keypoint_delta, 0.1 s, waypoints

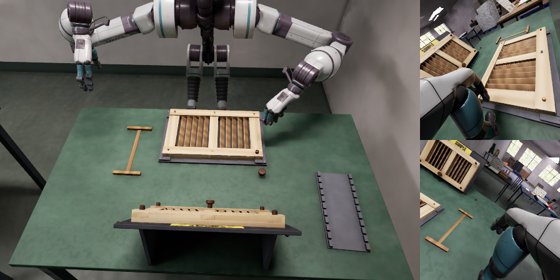R -499 776 1012, 0 100 0, -4 0 -100, 119, tips 21 -14 152, 30 130 154, 6 130 155. L 277 953 913, -3 100 -3, 79 4 61, 14, tips 24 -34 133, 26 -82 135, 9 -55 92. Base. Camera 1055, 0 76 65, 100 0 0

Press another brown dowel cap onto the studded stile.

R500499500501500500501501500t500500500i500500500m500500500 L512500520496500500496499500t500500500i500500500m500500500 B500500500
